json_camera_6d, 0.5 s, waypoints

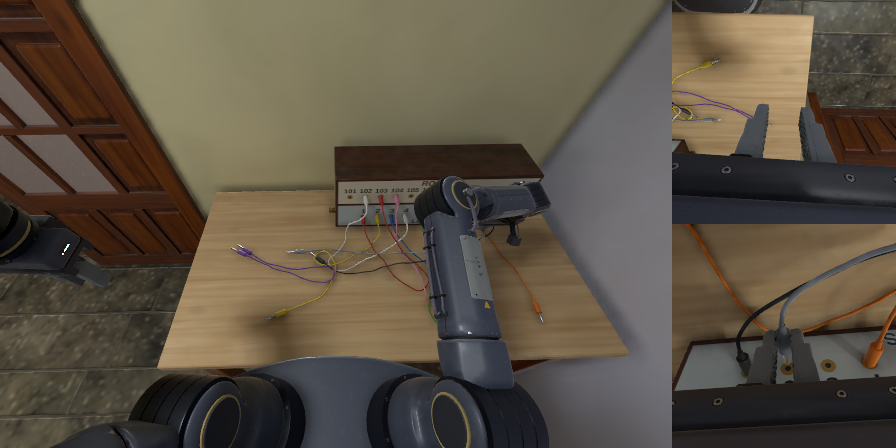R 478 5 884, -1 30 96, -100 2 -2, 13. L -389 85 426, 1 53 85, -100 -3 3, 29. Base. Head 0 52. Camera 773, 0 -61 -79
{"right": {"position": [0.478, 0.005, 0.884], "rotation": [0.025, 0.955, -0.296, -1.000, 0.020, -0.020], "gripper": 0.013}, "left": {"position": [-0.389, 0.085, 0.426], "rotation": [-0.044, 0.849, -0.527, -0.999, -0.032, 0.032], "gripper": 0.029}, "base": [0.000, 0.000, 0.000], "head": [0.001, 0.909]}

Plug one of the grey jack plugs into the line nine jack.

{"right": {"position": [0.478, -0.004, 0.892], "rotation": [0.025, 0.955, -0.295, -1.000, 0.020, -0.020], "gripper": 0.006}, "left": {"position": [-0.389, 0.085, 0.426], "rotation": [-0.044, 0.849, -0.527, -0.999, -0.032, 0.033], "gripper": 0.029}, "base": [0.000, 0.000, 0.000], "head": [0.001, 0.909]}
